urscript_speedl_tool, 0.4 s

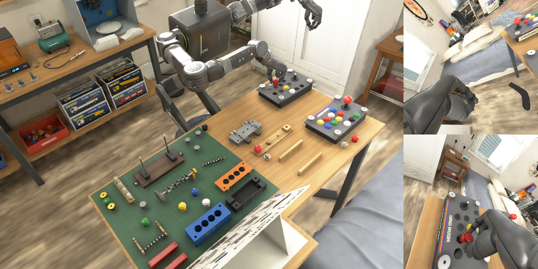R 273 841 1179, 0 100 0, 99 0 16, 13, tips 15 27 125, 15 64 126, 6 45 64, -10 42 58, -22 42 53. L 498 742 1482, 0 100 -1, -84 0 54, 0, tips 12 -44 121, 24 -47 125, 7 -54 126, -10 -42 61, -22 -40 55. Base. Camera 1735, -7 70 71, 99 10 0

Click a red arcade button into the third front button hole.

speedl(in_tool([0.002, 0.004, 0.002, 0.00, 0.00, 0.00]), a=5) # right
rq_move(255) # right
set_thumb([0.000, 0.000, 0.000]) # right
set_index([0.000, 0.000, 0.000]) # right
set_middle([0.000, 0.000, 0.000]) # right
set_ring([0.000, 0.000, 0.000]) # right
set_little([0.000, 0.000, 0.000]) # right
speedl(in_tool([0.001, 0.000, 0.000, 0.00, 0.00, 0.00]), a=5) # left
rq_move(254) # left
set_thumb([0.000, 0.000, 0.000]) # left
set_index([0.000, 0.000, 0.000]) # left
set_middle([0.000, 0.000, 0.000]) # left
set_ring([0.000, 0.000, 0.000]) # left
set_little([0.000, 0.000, 0.000]) # left
set_base([0.000, 0.000, 0.000])
